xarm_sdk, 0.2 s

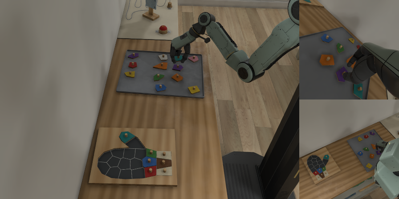R 485 -349 63, 3 1 -100, 99 16 3, 11, tips 19 35 149, 20 78 150, 8 53 89, -13 49 79. Base. Camera 586 976 1046, 3 -72 -70, -100 -5 1
arm.set_servo_cartesian([485.3, -349.1, 63.4, 178.2, -0.6, 99.2])
arm.set_gripper_position(85)
arm.move_thumb(19.2, 34.8, 148.8)
arm.move_index(20.4, 78.0, 150.3)
arm.move_middle(7.6, 52.8, 89.0)
arm.move_ring(-13.4, 48.9, 79.2)
base.move(0.0, 0.0, 0.0)

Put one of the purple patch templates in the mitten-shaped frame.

arm.set_servo_cartesian([483.8, -355.3, 60.5, 178.6, -0.1, 98.8])
arm.set_gripper_position(87)
arm.move_thumb(18.8, 34.6, 148.9)
arm.move_index(20.0, 78.8, 150.2)
arm.move_middle(7.5, 52.9, 89.2)
arm.move_ring(-13.3, 48.9, 78.8)
